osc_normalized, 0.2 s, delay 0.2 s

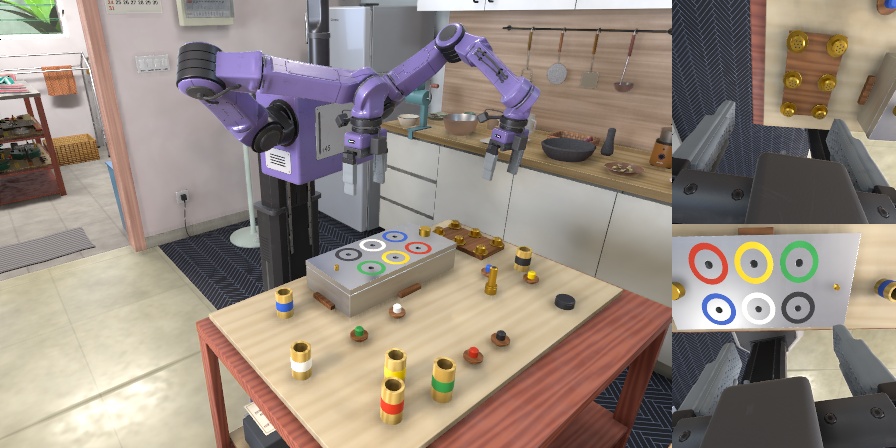R 379 -190 276, 0 0 -100, 0 -100 0, 94. L 521 226 231, -10 0 -99, -25 -97 3, 94. Base. Camera 1010 -970 634, -62 67 -42, 74 68 -1

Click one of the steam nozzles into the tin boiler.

[0.000, 0.000, 0.000, 0.000, 0.000, 0.000, -1.00, 0.013, 0.090, -0.039, 0.000, -0.056, -0.044, -1.00, 0.000, 0.000, 0.000]
